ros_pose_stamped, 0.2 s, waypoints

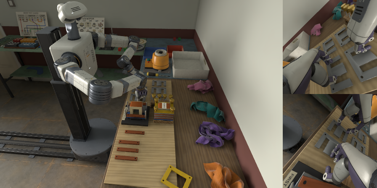R 465 -118 33, -1 -26 -96, 1 96 -26, 17, tips 17 24 106, 18 69 108, 6 44 74, -10 41 66, -21 39 59. L 452 44 57, 4 0 -100, -100 -7 -4, 42, tips 15 -19 124, 24 -75 125, 6 -76 125, -10 -40 66, -21 -39 59. Base. Camera 590 -1033 807, -9 79 -61, 99 10 -2
right_pose: {position: {x: 0.4655, y: -0.1185, z: 0.0332}, orientation: {x: -0.006, y: -0.991, z: 0.132, w: 0.003}}
right_gripper: {position: 0.0170}
right_thumb: {thumb_x: 0.0173, thumb_y: 0.0245, thumb_z: 0.1063}
right_index: {index_x: 0.0175, index_y: 0.0693, index_z: 0.1082}
right_middle: {middle_x: 0.0063, middle_y: 0.0436, middle_z: 0.0739}
right_ring: {ring_x: -0.0096, ring_y: 0.0407, ring_z: 0.0661}
right_little: {little_x: -0.0211, little_y: 0.0395, little_z: 0.0594}
left_pose: {position: {x: 0.4518, y: 0.0443, z: 0.0573}, orientation: {x: -0.731, y: 0.682, z: -0.012, w: 0.014}}
left_gripper: {position: 0.0416}
left_thumb: {thumb_x: 0.0150, thumb_y: -0.0187, thumb_z: 0.1243}
left_index: {index_x: 0.0237, index_y: -0.0750, index_z: 0.1252}
left_middle: {middle_x: 0.0062, middle_y: -0.0755, middle_z: 0.1250}
left_ring: {ring_x: -0.0097, ring_y: -0.0401, ring_z: 0.0662}
left_little: {little_x: -0.0213, little_y: -0.0392, little_z: 0.0594}
base: {forward: 0.0000, left: 0.0000, turn_left: 0.000}

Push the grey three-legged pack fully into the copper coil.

right_pose: {position: {x: 0.4653, y: -0.1278, z: 0.0292}, orientation: {x: -0.006, y: -0.992, z: 0.130, w: -0.001}}
right_thumb: {thumb_x: 0.0174, thumb_y: 0.0245, thumb_z: 0.1067}
right_index: {index_x: 0.0178, index_y: 0.0691, index_z: 0.1082}
right_middle: {middle_x: 0.0063, middle_y: 0.0435, middle_z: 0.0738}
right_ring: {ring_x: -0.0096, ring_y: 0.0407, ring_z: 0.0663}
right_little: {little_x: -0.0208, little_y: 0.0395, little_z: 0.0594}
left_pose: {position: {x: 0.4515, y: 0.0442, z: 0.0573}, orientation: {x: -0.731, y: 0.682, z: -0.012, w: 0.014}}
left_gripper: {position: 0.0417}
left_thumb: {thumb_x: 0.0152, thumb_y: -0.0183, thumb_z: 0.1243}
left_index: {index_x: 0.0237, index_y: -0.0749, index_z: 0.1252}
left_ring: {ring_x: -0.0098, ring_y: -0.0401, ring_z: 0.0656}
left_little: {little_x: -0.0208, little_y: -0.0392, little_z: 0.0590}
